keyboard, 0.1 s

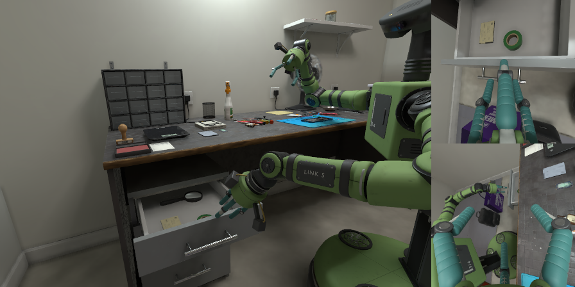R 284 -24 937, -53 55 -64, -76 3 65, 102. L 15 362 558, -54 75 38, 63 6 78, 43. Camera 483, -1 27 96, 100 3 0

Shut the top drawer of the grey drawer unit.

L> d3 f14 s6 i3 q2
